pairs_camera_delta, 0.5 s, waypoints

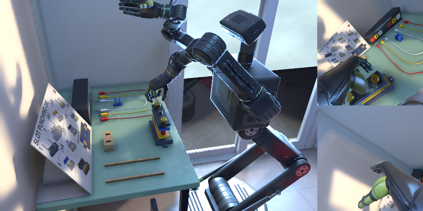R -116 -420 1162, -72 20 -66, -68 -40 62, 96, tips 15 -12 123, 21 106 124, 4 106 125, -13 107 122, -28 104 102. L -6 -31 1313, 0 85 52, 99 -7 11, 41, tips 16 -19 124, 24 -74 125, 7 -75 125, -10 -40 66, -22 -39 60. Camera 815, 0 -85 -52

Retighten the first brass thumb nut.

R: position x=+0 y=+0 z=+0 rotation rx=+0.1 ry=+0.0 rz=+0.0 | L: position x=+1 y=+19 z=+11 rotation rx=+0.4 ry=-0.3 rz=-0.3 grip=+1 thumb thumb_x=+0 thumb_y=+1 thumb_z=+0 index index_x=+1 index_y=-1 index_z=+0 middle middle_x=+0 middle_y=+0 middle_z=+0 ring ring_x=+0 ring_y=+0 ring_z=+0 little little_x=+0 little_y=+0 little_z=+0
